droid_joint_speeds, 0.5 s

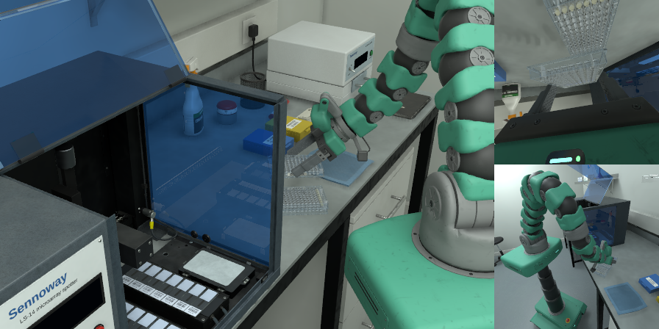R joints 5 15 9 31 -111 -13 16, 505 155 104, 15 75 -64, -98 17 -3, 79. Torso joints 429. Camera -703 554 800, 85 -20 -49, -22 -97 1

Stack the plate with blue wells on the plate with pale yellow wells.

[0.04, -0.01, 0.00, 0.02, -0.01, 0.00, -0.04, 0.33, 0.000]
